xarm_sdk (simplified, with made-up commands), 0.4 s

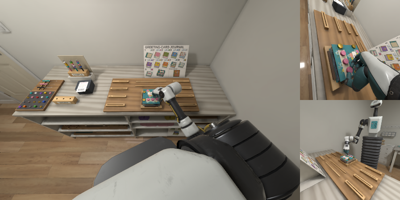R 446 -279 87, 0 1 -100, 94 35 0, 8, tips 17 30 107, 18 62 108, 7 45 63, -10 43 56, -22 42 51. Base. Head -25 55. Camera 56 -35 733, 52 -24 -82, -42 -91 0
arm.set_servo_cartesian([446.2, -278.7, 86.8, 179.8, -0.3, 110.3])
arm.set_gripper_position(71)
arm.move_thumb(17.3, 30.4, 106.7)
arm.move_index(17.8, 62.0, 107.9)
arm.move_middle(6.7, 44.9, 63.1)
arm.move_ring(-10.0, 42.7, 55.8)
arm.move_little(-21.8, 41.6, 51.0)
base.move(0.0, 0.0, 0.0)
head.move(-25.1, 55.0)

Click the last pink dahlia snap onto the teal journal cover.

arm.set_servo_cartesian([446.1, -278.5, 77.3, 179.7, -0.2, 110.3])
arm.set_gripper_position(0)
arm.move_thumb(18.4, 41.3, 100.9)
arm.move_index(19.9, 50.3, 102.1)
arm.move_ring(-10.5, 42.1, 55.8)
arm.move_little(-21.4, 41.7, 51.2)
